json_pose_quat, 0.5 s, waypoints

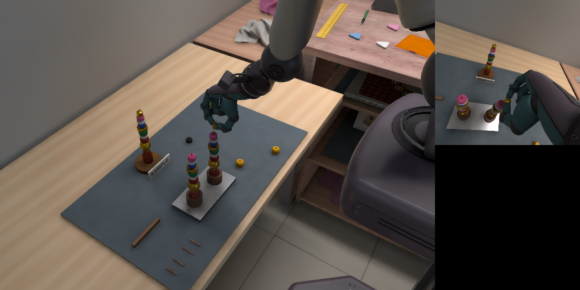R 466 52 951, 5 25 -97, 97 -23 0, 3, tips 18 34 106, 18 58 108, 6 45 63, -10 43 56, -22 42 51. Base. Camera 60 566 1512, 45 -58 -68, -79 -61 -1
{"arm": {"position": [0.466, 0.052, 0.951], "rotation": [0.081, -0.778, -0.615, -0.099], "gripper": 0.003, "thumb": [0.018, 0.034, 0.106], "index": [0.018, 0.058, 0.108], "middle": [0.006, 0.045, 0.063], "ring": [-0.010, 0.043, 0.056], "little": [-0.022, 0.042, 0.051]}, "base": [0.000, 0.000, 0.000]}

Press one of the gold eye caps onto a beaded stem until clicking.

{"arm": {"position": [0.467, 0.058, 0.942], "rotation": [0.079, -0.787, -0.604, -0.100], "gripper": 0.000, "thumb": [0.018, 0.040, 0.103], "index": [0.020, 0.051, 0.104], "middle": [0.006, 0.044, 0.063], "little": [-0.022, 0.041, 0.051]}}
